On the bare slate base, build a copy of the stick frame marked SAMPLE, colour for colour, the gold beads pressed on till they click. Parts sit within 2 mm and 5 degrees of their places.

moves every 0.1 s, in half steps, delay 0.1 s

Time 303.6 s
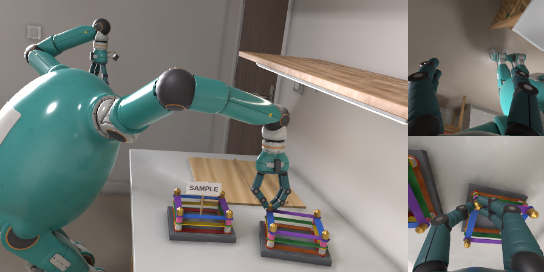C515 R560618525507600498598493518005t500489644i512510646m488512646e490542492 L401580708500600500557500418126t500575645i512426647m488426647e335557710

Rt500510496i500492497m500492497
Rt500499500i500499500m500499500
Rt500499500i500501500m500501500
Rt500498500i500503500m500503500
Rt500497499i500504499m500504499
Rt500492500i500509500m500508500
Rt500483500i500517500m500517499
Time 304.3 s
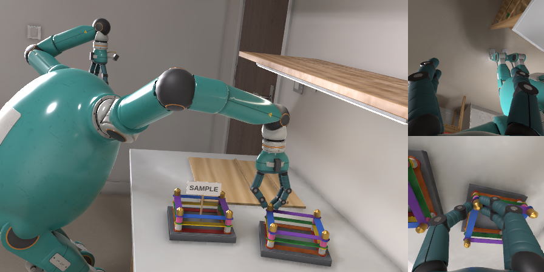C515 R560617526507600498598493518012t500485645i512514646m488516646e490542492 L401580708500600500557500418126t500575645i512426647m488426647e335557710

Rt500482501i500518501m500518500
R500500498i500513500m500512500
hold
hold
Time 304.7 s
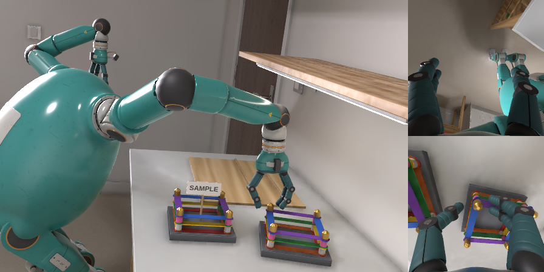C515 R560617526507600498598493518047t500468646i512531647m488532646e490542492 L401580708500600500557500418126t500575645i512426647m488426647e335557710

hold
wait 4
R500492500
R500478500
R489468505
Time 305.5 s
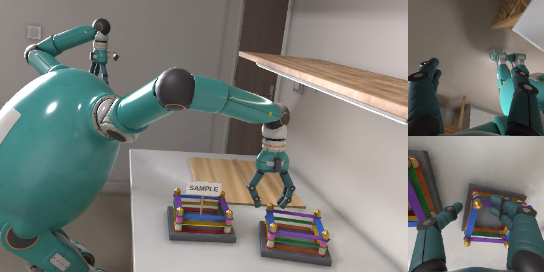C515 R560616526507600498598493518049t500466646i512533646m488533646e490542492 L401580708500600500557500418126t500575645i512426647m488426647e335557710

R470464514
R448470530500500502500
R426486545499500504500e469488490
R414498558501500504500
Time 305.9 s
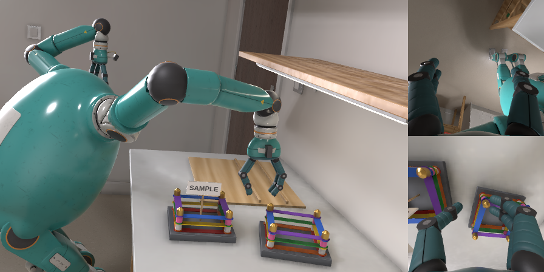C515 R551609530507600498598494518049t500466646i512533646m488533646e486539491 L401580708500600500557500418126t500575645i512426647m488426647e335557710

R413502562501500504500
R421494568501500506500
R434480574501500506500
R448464576501500506500
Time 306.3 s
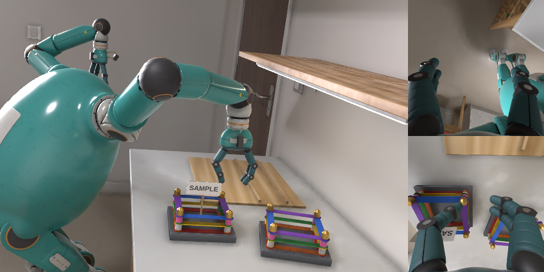C515 R533608545504600499598496518049t500466646i512533646m488533646e481537490 L401580708500600500557500418126t500575645i512426647m488426647e334557710

R465450572e549524510
R480448564501500504500
R490458549
R496472534502502502500
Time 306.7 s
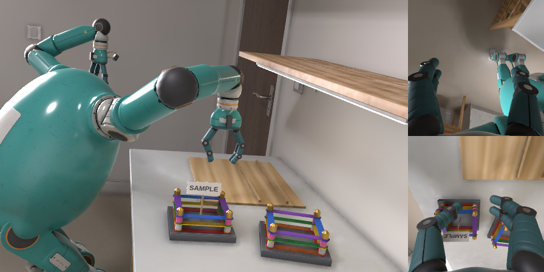C515 R526597560501600500598499518049t500466646i512533646m488533646e491541492 L401580708500600500557500418126t500575645i512426647m488426647e334557710

R497484520
R499492508
hold
hold
